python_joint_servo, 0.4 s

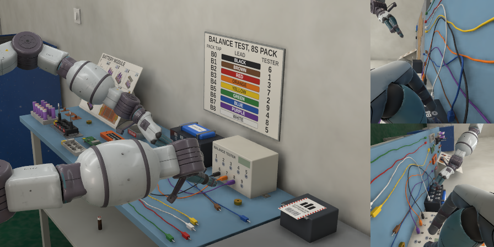R joints -47 93 84 78 148 -58 -131, 757 -661 150, 78 4 -62, 2 100 8, 5, tips 21 40 153, 24 77 155, 9 54 93. L joints 142 9 -130 73 36 15 15, 937 -211 52, 71 -35 -62, 37 92 -9, 5, tips 21 -40 153, 24 -77 155, 8 -55 93. Torso joints 279. Base. Camera -26 -1702 763, 53 78 -32, 83 -56 0
right.servo_j([-0.817, 1.630, 1.463, 1.369, 2.577, -1.010, -2.290])
right.gripper.move(0.005)
right.move_thumb(0.021, 0.040, 0.153)
right.move_index(0.024, 0.077, 0.155)
right.move_middle(0.009, 0.054, 0.093)
left.servo_j([2.477, 0.155, -2.264, 1.279, 0.625, 0.261, 0.266])
left.gripper.move(0.005)
left.move_thumb(0.021, -0.040, 0.153)
left.move_index(0.024, -0.077, 0.155)
left.move_middle(0.008, -0.055, 0.093)
torso.move(0.279)
base.move(0.000, 0.000, 0.000)

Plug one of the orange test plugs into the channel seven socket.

right.servo_j([-0.817, 1.630, 1.463, 1.369, 2.576, -1.009, -2.289])
right.move_index(0.023, 0.076, 0.154)
left.servo_j([2.427, 0.188, -2.143, 1.357, 0.650, -0.014, 0.238])
left.gripper.move(0.006)
left.move_thumb(0.022, -0.040, 0.154)
